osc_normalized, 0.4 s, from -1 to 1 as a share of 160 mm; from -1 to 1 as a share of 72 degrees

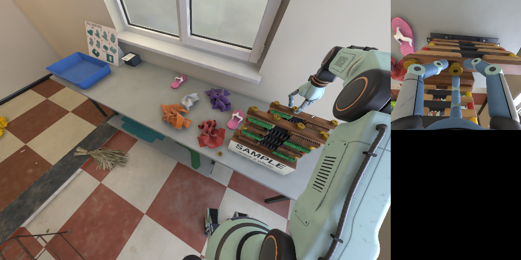R 585 -225 254, -1 0 -100, -72 -69 1, 36, tips 0 -26 146, 23 13 147, -22 13 147. Base. Camera 42 220 774, 54 8 -84, 14 -99 0

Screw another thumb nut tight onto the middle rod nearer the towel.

[0.001, -0.002, -0.004, 0.004, 0.001, 0.710, 0.50, 0.000, 0.000, 0.000, 0.000, 0.000, 0.000, 0.000, 0.000, 0.000, 0.000, 0.000, 0.000]
